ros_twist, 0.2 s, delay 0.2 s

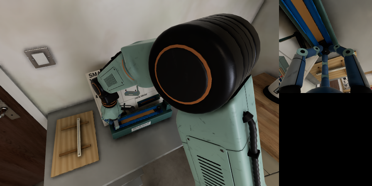R 410 201 88, 0 0 -100, -64 77 0, 19, tips 0 -17 146, 15 10 146, -16 7 146. Base. Camera 50 186 635, 67 -21 -71, -30 -96 0

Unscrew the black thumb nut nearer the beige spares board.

twist: {linear: {x: -0.002, y: 0.002, z: 0.001}, angular: {x: 0.00, y: 0.01, z: 1.92}}
gripper: {position: 0.004}
thumb: {thumb_x: 0.000, thumb_y: 0.000, thumb_z: 0.000}
index: {index_x: 0.000, index_y: 0.000, index_z: 0.000}
middle: {middle_x: 0.000, middle_y: 0.000, middle_z: 0.000}
cmd_vel: {linear: {x: 0.000, y: 0.000}, angular: {z: 0.00}}
